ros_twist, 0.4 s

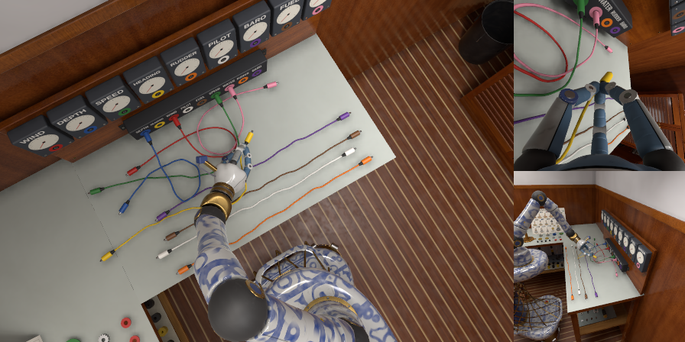R 583 -36 956, 57 -65 -51, -47 -76 44, 0, tips 0 -7 148, 4 3 148, -7 5 149. Base. Camera 342 50 2018, 16 -9 -98, -50 -87 0

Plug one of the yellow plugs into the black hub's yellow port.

twist: {linear: {x: 0.103, y: 0.164, z: -0.004}, angular: {x: -0.04, y: -0.06, z: 0.69}}
gripper: {position: 0.001}
thumb: {thumb_x: 0.000, thumb_y: 0.007, thumb_z: -0.004}
index: {index_x: -0.012, index_y: -0.006, index_z: -0.009}
middle: {middle_x: 0.010, middle_y: -0.006, middle_z: -0.010}
cmd_vel: {linear: {x: 0.000, y: 0.000}, angular: {z: 0.000}}
